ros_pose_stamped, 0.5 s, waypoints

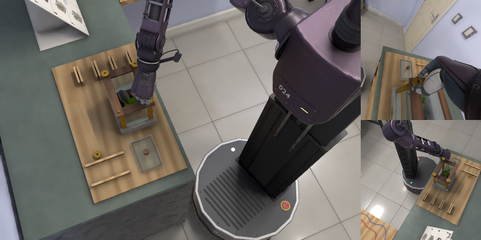R 304 -331 1039, 0 0 -100, 81 58 0, 12, tips 13 20 105, 13 52 105, 5 38 59, -8 35 52, -18 34 47. Base. Camera 592 127 2066, -28 -31 -91, -77 64 2
pose: {position: {x: 0.3040, y: -0.3314, z: 1.0393}, orientation: {x: -0.456, y: -0.890, z: 0.000, w: 0.001}}
gripper: {position: 0.0119}
thumb: {thumb_x: 0.0130, thumb_y: 0.0202, thumb_z: 0.1050}
index: {index_x: 0.0134, index_y: 0.0517, index_z: 0.1053}
middle: {middle_x: 0.0054, middle_y: 0.0376, middle_z: 0.0586}
ring: {ring_x: -0.0084, ring_y: 0.0347, ring_z: 0.0518}
little: {little_x: -0.0182, little_y: 0.0343, little_z: 0.0468}
base: {forward: 0.0000, left: 0.0000, turn_left: 0.000}

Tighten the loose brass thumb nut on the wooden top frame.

pose: {position: {x: 0.3033, y: -0.3317, z: 1.0395}, orientation: {x: -0.457, y: -0.890, z: 0.000, w: 0.001}}
gripper: {position: 0.0176}
thumb: {thumb_x: 0.0048, thumb_y: 0.0173, thumb_z: 0.1049}
index: {index_x: 0.0217, index_y: 0.0554, index_z: 0.1053}
ring: {ring_x: -0.0085, ring_y: 0.0347, ring_z: 0.0520}
little: {little_x: -0.0178, little_y: 0.0343, little_z: 0.0464}
base: {forward: -0.0002, left: 0.0001, turn_left: 0.000}
